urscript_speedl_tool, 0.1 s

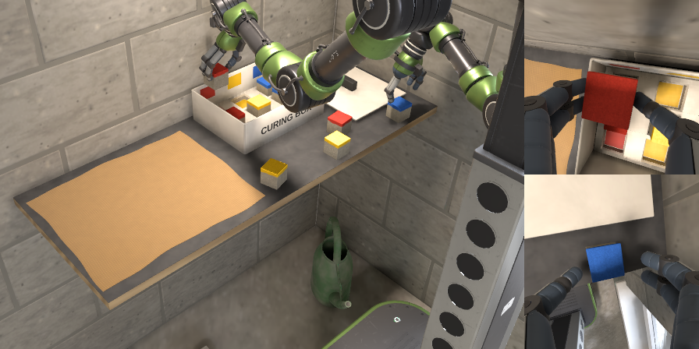R 411 933 1544, 7 95 32, 78 -25 57, 67, tips 0 -43 145, 12 41 146, -12 41 146. L -112 869 1525, -39 92 5, 67 25 70, 45, tips 0 31 144, 12 -31 146, -12 -31 146. Base. Camera 1025, 1 63 78, 100 -1 0

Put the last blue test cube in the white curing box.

speedl(in_tool([-0.015, -0.019, 0.066, 0.00, 0.00, 0.00]), a=5) # right
rq_move(119) # right
set_thumb([0.000, 0.000, 0.000]) # right
set_index([0.000, 0.000, 0.000]) # right
set_middle([0.000, 0.000, 0.000]) # right
speedl(in_tool([-0.050, 0.043, 0.127, 0.00, 0.00, 0.00]), a=5) # left
rq_move(193) # left
set_thumb([0.000, 0.000, 0.000]) # left
set_index([0.000, 0.000, 0.000]) # left
set_middle([0.000, 0.000, 0.000]) # left
set_base([0.000, 0.000, 0.00])
